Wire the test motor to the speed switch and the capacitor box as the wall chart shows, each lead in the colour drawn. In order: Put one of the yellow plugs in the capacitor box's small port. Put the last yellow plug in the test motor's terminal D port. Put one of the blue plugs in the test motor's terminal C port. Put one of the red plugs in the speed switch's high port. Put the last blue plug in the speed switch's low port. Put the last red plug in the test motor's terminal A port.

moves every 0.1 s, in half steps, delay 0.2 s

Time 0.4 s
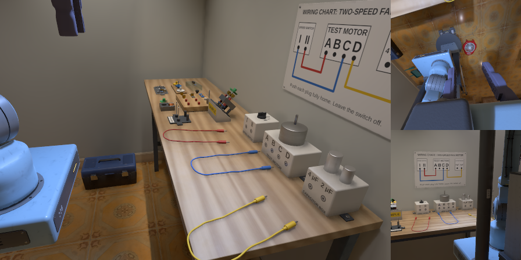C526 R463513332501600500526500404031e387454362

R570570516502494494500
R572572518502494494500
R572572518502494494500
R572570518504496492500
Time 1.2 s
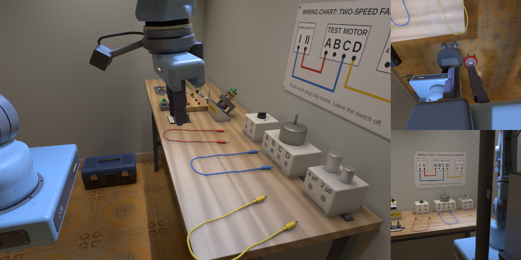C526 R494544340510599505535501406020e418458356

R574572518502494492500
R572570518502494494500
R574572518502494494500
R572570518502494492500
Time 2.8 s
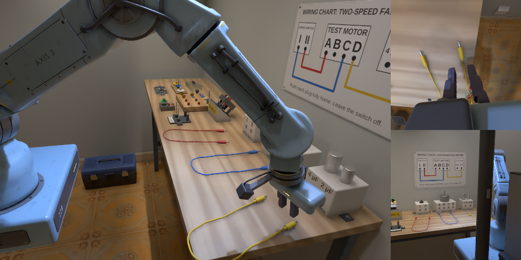C526 R551600354522597512548500412020e475502351

hold
R500504500
R506522502
R512544502500498500500
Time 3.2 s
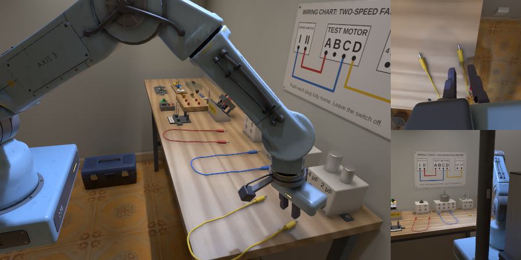C526 R552600353523597512548500412020e476502351

R512554502
R510548502
R506532504
R504518504
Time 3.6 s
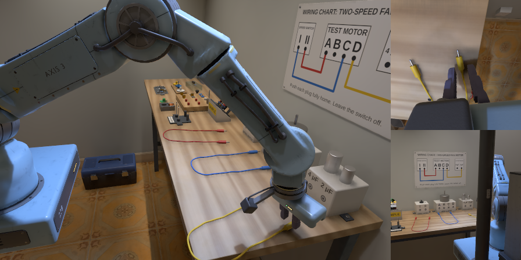C526 R554609354522597512549500413020e479508351

R502508500
hold
hold
R500498500502500500479
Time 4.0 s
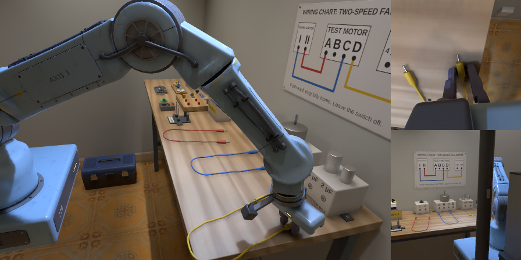C526 R555613354522597513549500413020e481512351

hold
R500500500
hold
hold
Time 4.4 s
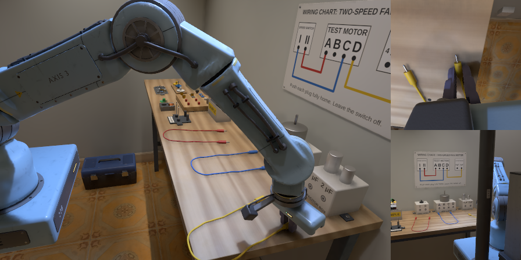C526 R555613354522597513549501413011e481512350

hold
hold
hold
R506486504
R514470512500502500500
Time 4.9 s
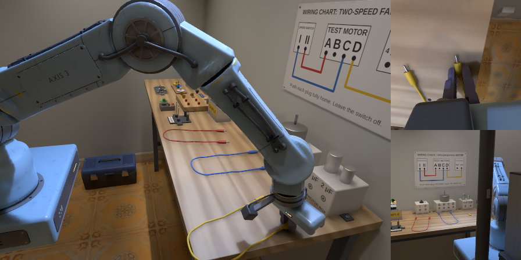C526 R555613354522597513549501413011e481512350

R528460524498514500500
R542460536498526500500
R552476542498528500500
R556494538500528498500
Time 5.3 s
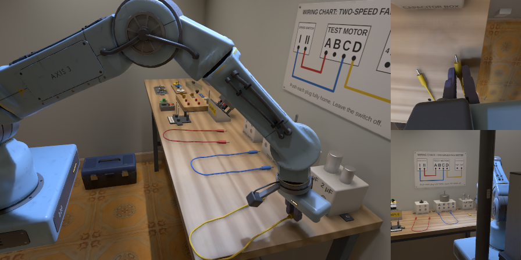C526 R560605359524597510540500408011e481511358

R546502528500520498500
R530500518500510500500
R516500506500504500500
R506500502
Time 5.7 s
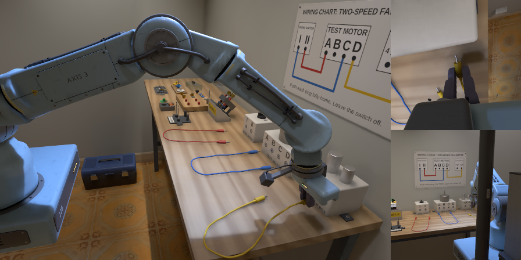C526 R570604365525597507526500404011e484517365

hold
hold
R504502500
R510500500500500502500
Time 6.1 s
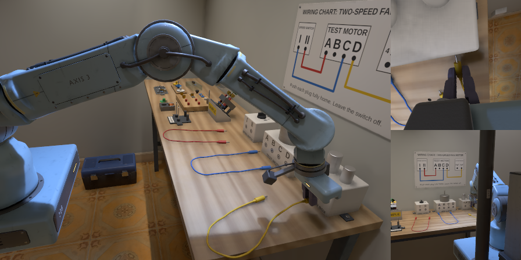C526 R571604366525597506525500403011e485520366

R514500502
R514500504
R516500504
R518500506
